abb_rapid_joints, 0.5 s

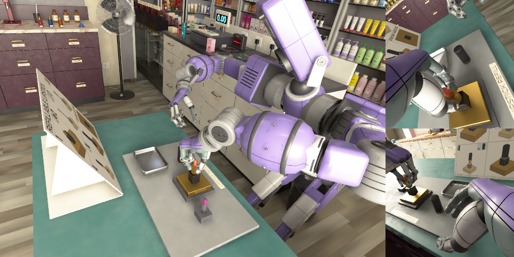R joints -37 81 72 128 120 -44 19, 398 -217 99, -16 69 -71, 97 24 0, 44, tips 15 17 124, 24 77 126, 7 76 125, -10 40 66. L joints 141 38 -102 104 113 -50 -17, 498 14 92, 0 1 -100, -23 97 1, 12, tips 14 -32 124, 24 -60 125, 6 -58 125, -10 -41 59. Torso joints 325. Base. Camera 802 490 566, -44 -73 -52, -88 47 8
T_ROB_R: MoveAbsJ [-37.2,81.0,71.6,128.5,120.4,-44.4,18.8], vmax, fine, tool0;
T_ROB_R: g_MoveTo 44.1;
T_ROB_R: Set_thumb [15.1,17.3,124.1];
T_ROB_R: Set_index [23.6,76.6,125.7];
T_ROB_R: Set_middle [6.7,76.3,125.5];
T_ROB_R: Set_ring [-10.0,40.2,65.8];
T_ROB_L: MoveAbsJ [140.9,38.2,-102.1,104.1,112.6,-50.4,-16.6], vmax, fine, tool0;
T_ROB_L: g_MoveTo 11.9;
T_ROB_L: Set_thumb [14.1,-32.4,124.0];
T_ROB_L: Set_index [24.0,-60.4,124.8];
T_ROB_L: Set_middle [6.1,-58.2,125.0];
T_ROB_L: Set_ring [-10.0,-40.9,58.9];
Set_torso [324.7];
Set_base [0.0,0.0,0.0];

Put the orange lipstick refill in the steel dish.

T_ROB_R: MoveAbsJ [-37.2,81.0,71.7,128.5,120.3,-44.5,18.9], vmax, fine, tool0;
T_ROB_R: g_MoveTo 44.6;
T_ROB_R: Set_thumb [15.2,17.4,124.2];
T_ROB_R: Set_middle [6.7,76.9,125.3];
T_ROB_L: MoveAbsJ [150.4,34.7,-108.8,119.6,74.4,-57.1,65.0], vmax, fine, tool0;
T_ROB_L: g_MoveTo 0.0;
T_ROB_L: Set_thumb [18.7,-56.2,114.4];
T_ROB_L: Set_index [21.1,-48.7,120.8];
T_ROB_L: Set_middle [5.5,-47.0,119.0];
T_ROB_L: Set_ring [-10.0,-42.4,56.1];
